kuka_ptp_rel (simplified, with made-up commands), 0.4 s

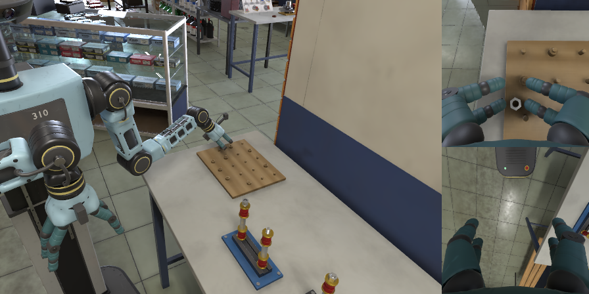R joints 100 19 -83 99 101 -98 -9, 412 -8 292, 0 0 -100, 0 100 0, 112, tips 19 -66 131, 19 66 131, -19 66 131, -19 -66 131. L joints -3 4 96 102 15 -69 71, 60 718 31, 15 61 -78, 97 -23 0, 26, tips 19 21 109, 19 -21 109, -19 -21 109, -19 21 109. Torso joints 788. Base. Camera 883 -94 802, -60 57 -57, 67 74 3

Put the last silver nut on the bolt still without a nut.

L: PTP_REL {A1 0.08, A2 -0.12, A3 0.01, A4 -0.73, A5 0.04, A6 0.82, A7 -0.27}
L: GRIP(25.6)
